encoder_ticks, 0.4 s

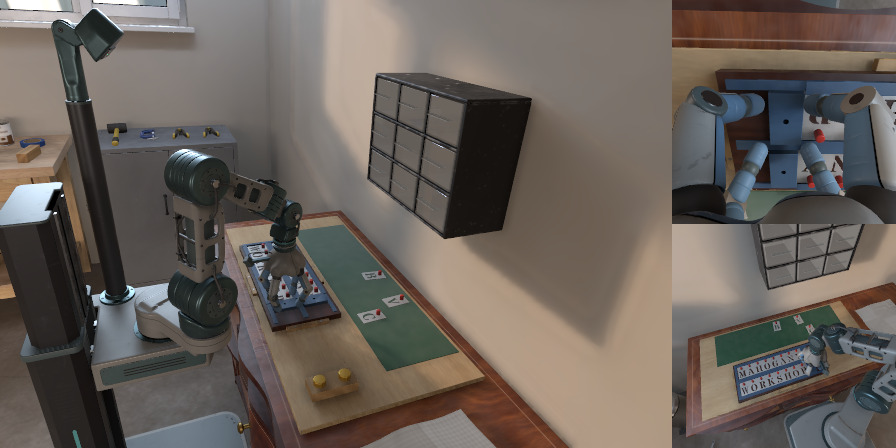R joints 59 -90 -5 134 0 50 -15, 370 -9 61, 1 0 -100, 70 71 1, 63, tips 0 -41 157, 41 0 157, 0 41 157, -41 0 157. Torso joints 510. Base. Camera 91 -989 775, 36 83 -43, 93 -37 4
2721,1023,1994,3575,2051,2616,1881,63,0,-41,157,41,0,157,0,41,157,-41,0,157,510,0,0,2048

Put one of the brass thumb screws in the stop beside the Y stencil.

2803,1123,1977,3541,2043,2666,1542,56,0,-39,157,39,0,157,0,38,157,-38,0,157,510,0,0,2048
